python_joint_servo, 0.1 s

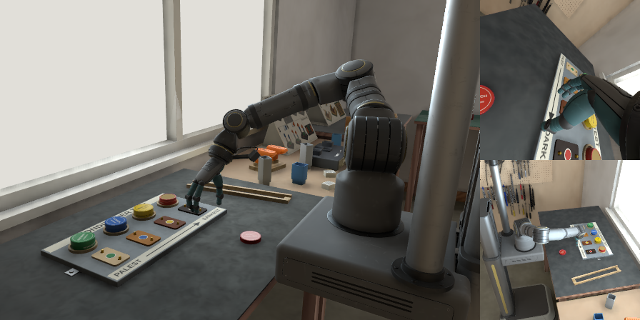R joints -105 -66 -106 115 -39 41 -60, 435 13 73, 1 0 -100, 30 95 0, 63, tips 13 2 105, 18 77 105, 3 77 105. Torso joints 556. Base. Camera -66 758 453, 46 -84 -28, -87 -49 2
arm.servo_j([-1.840, -1.148, -1.847, 2.011, -0.677, 0.722, -1.050])
arm.gripper.move(0.063)
arm.move_thumb(0.013, 0.002, 0.105)
arm.move_index(0.018, 0.077, 0.105)
arm.move_middle(0.003, 0.077, 0.105)
torso.move(0.556)
base.move(0.000, 0.000, 0.000)

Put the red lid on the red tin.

arm.servo_j([-1.627, -1.134, -1.797, 2.216, -0.685, 0.755, -1.149])
arm.move_index(0.018, 0.077, 0.106)
